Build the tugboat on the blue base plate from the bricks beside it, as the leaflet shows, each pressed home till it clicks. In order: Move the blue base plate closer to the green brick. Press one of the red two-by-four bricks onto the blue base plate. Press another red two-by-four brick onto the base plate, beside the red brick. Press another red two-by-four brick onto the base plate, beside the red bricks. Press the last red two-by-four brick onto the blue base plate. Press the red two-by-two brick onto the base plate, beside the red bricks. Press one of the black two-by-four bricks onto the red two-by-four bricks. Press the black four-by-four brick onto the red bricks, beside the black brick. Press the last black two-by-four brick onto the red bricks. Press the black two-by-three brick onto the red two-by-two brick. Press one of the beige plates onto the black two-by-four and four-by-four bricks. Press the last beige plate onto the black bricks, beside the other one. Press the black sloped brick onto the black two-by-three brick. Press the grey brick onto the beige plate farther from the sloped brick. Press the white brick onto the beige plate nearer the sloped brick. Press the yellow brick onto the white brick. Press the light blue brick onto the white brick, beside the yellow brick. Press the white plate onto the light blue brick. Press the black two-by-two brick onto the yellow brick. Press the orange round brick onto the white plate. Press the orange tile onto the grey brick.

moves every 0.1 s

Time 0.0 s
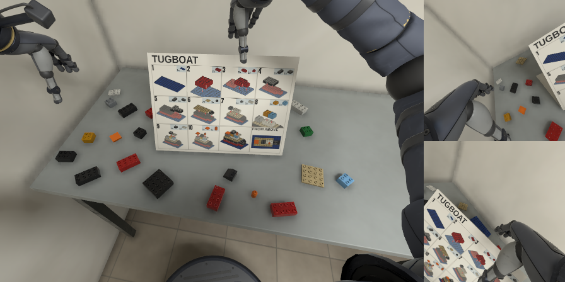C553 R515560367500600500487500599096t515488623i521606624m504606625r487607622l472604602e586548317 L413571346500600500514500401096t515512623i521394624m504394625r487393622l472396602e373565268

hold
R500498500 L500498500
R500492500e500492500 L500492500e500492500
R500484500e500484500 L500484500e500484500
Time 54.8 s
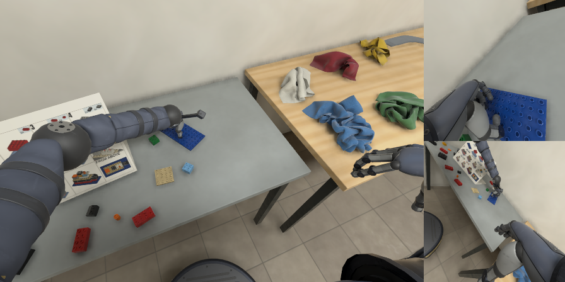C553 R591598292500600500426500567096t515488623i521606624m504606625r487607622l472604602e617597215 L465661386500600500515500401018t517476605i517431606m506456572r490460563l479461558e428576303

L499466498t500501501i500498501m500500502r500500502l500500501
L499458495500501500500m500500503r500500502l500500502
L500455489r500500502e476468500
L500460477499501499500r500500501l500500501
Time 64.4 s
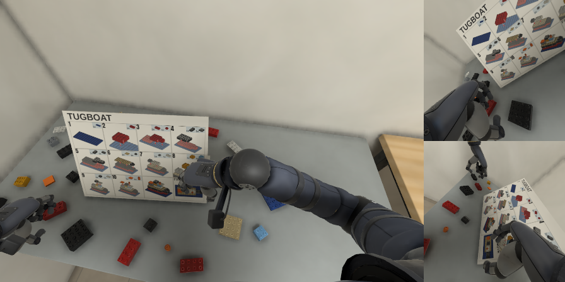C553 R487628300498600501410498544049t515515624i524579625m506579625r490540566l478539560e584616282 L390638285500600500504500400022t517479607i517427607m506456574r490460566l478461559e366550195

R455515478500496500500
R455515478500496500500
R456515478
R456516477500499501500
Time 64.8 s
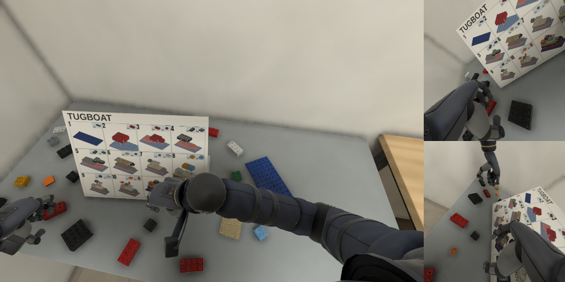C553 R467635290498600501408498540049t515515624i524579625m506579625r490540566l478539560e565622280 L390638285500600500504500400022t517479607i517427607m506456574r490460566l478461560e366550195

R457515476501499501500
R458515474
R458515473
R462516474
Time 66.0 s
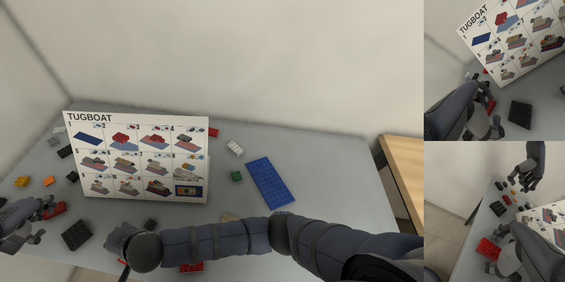C553 R439660271498600502408497539049t515515624i524579625m506579625r490540566l478539560e542624276 L390638285500600500504500400022t517479607i517427607m506456574r490460566l478461559e366550195

R500502500
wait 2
Rt500505500i500495500m500495500
R500499500499500500500
Rt500505500i500495500m500495500
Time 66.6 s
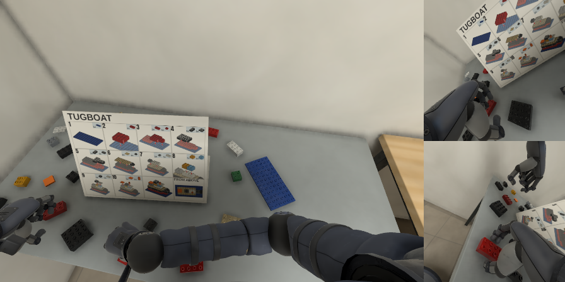C553 R439660271497600501408497539042t515518624i524575625m506575625r490540566l478539560e542624275 L390638285500600500504500400022t517479607i517427607m506456574r490460566l478461560e366550195

Rt500504500i500495500m500495500
Rt500504500i500495500m500495500
Rt500504500i500495500m500495500
Rt500504500i500495500m500495500
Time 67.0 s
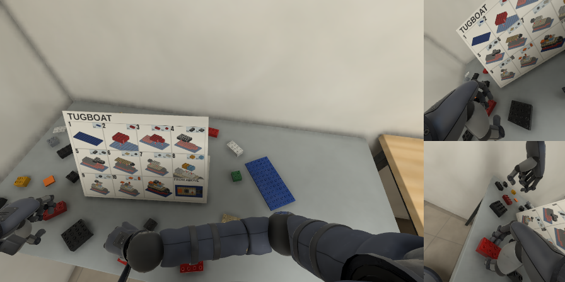C553 R439660271497600501408497539032t515522624i524570625m506569625r490540566l478539560e542624276 L390638285500600500504500400022t517479607i517427607m506456574r490460566l478461559e366550195

Rt500504500i500495500m500495500
Rt500499500i500494500m500495500
Rt500506499i499497499m500497499l500500499
Rt501519496i499493498m500493497r500501498l501500497
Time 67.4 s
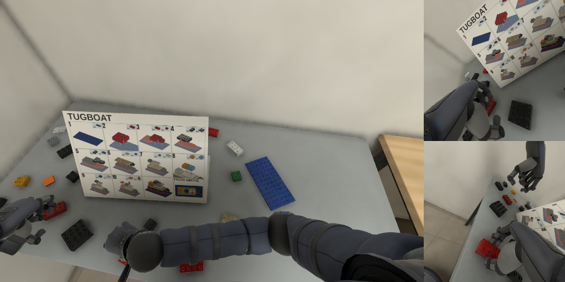C553 R439660271497600501408497539029t515522625i524565626m506566626r490540566l478539560e542624276 L390638285500600500504500400022t517479607i517427607m506456574r490460566l478461559e366550195

Rt503531490i498489496m499490495r500500497
Rt503531489i498487495m499488494r500500497
Rt503531489i498484495m499485494r500500497l501500497
Rt502529490r500500497
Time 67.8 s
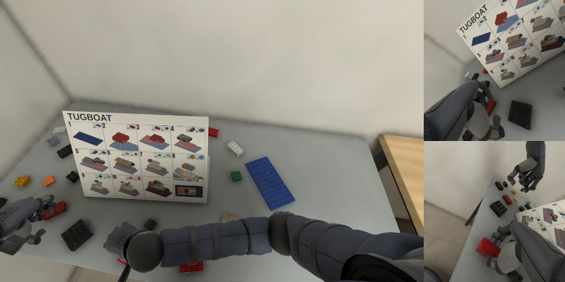C553 R439660271497600501408497539025t516526624i523567625m506566625r490540562l479539557e542624276 L390638285500600500504500400022t517479607i517427607m506456574r490460566l478461560e366550195

R501498500r500500497
R501492500r500500497l500500498
R501485501
R505477503500498500500r500501497l500500498
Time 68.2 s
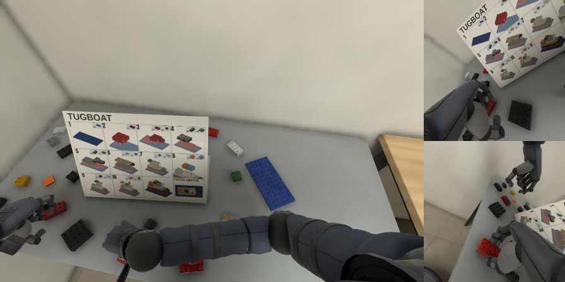C553 R440657271497600501408497539025t515525624i524566625m506566625r490540559l479539554e542624276 L390638285500600500504500400022t517479607i517427607m506456574r490460566l478461559e366550195

R511472506500496500500
R523474513500495500500
R535480519500494500500r499501499l500501499e533490524
R542486523500493500500
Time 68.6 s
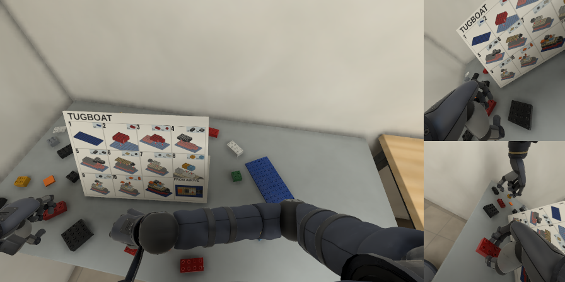C553 R449646277497600501405497532025t515525624i524566625m506566625r490541557l479539552e550621284 L390638285500600500504500400022t517479607i517427607m506456574r490460566l478461559e366550195

R544491524499492500500
R545496524499492500500r500501499l500501499
R545498524500492500500
R544499524500491500500
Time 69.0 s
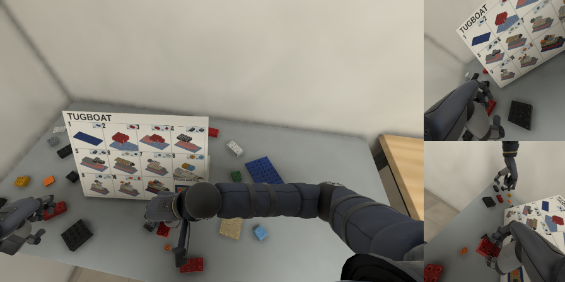C553 R469643287496600500402496520025t515525624i524566625m506566625r490542556l478541551e573614291 L390638285500600500504500400022t517479607i517427607m506456574r490460566l478461559e366550195

R544500524499491499500
R545501525499491499500
R545500524499491500500
R544500524500491500500
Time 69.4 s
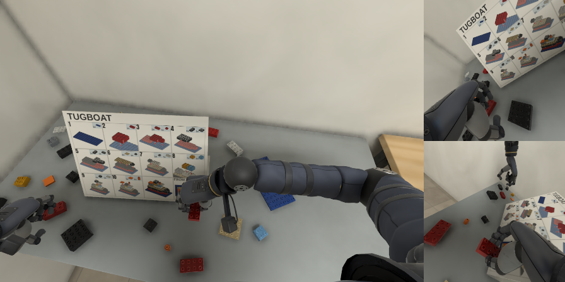C553 R489643298497600499400497506025t515525624i524566625m506566625r490542556l478541551e594601293 L390638285500600500504500400022t517479607i517427607m506456574r490460566l478461559e366550195

R544500525500491500500
R544500525499490500500
R544501526499490500500
R543501527500491500500
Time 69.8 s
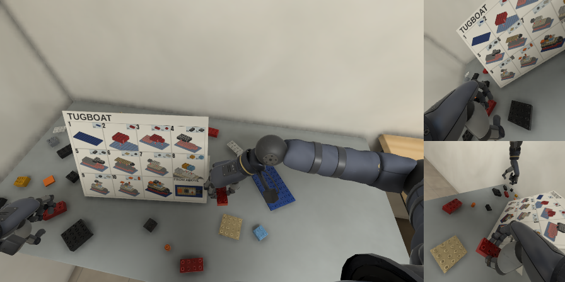C553 R509643309497600498400497491025t515525624i524566625m506566625r490542556l478541551e609588290 L390638285500600500504500400022t517479607i517427607m506456574r490460566l478461559e366550195

R543500527500491499500
R542500528499491499500
R541500528499491500500
R540500530500491500500
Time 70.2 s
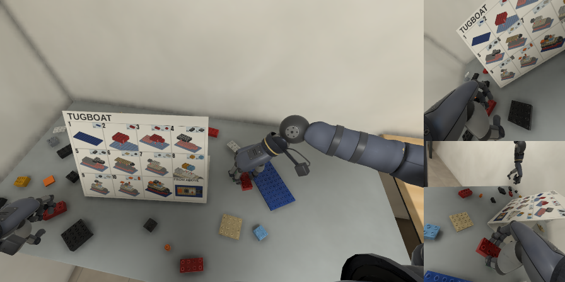C553 R527643322497600498402497478025t515525624i524566625m506566625r490542556l478541551e615582287 L390638285500600500504500400022t517479607i517427607m506456574r490460566l478461559e366550195

R539501531500492499500e502491503
R536504531500493499500
R532508529500493499500
R525513523500494500500
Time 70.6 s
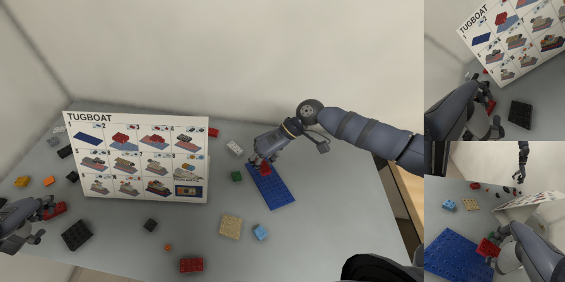C553 R544645335498600497406497467025t515525624i524566625m506566625r490542556l478541551e615580289 L390638285500600500504500400022t517479607i517427607m506456574r490460566l478461559e366550195

R520517517500495500500
R513520511500496499500
R506520506
R502517502500499499500
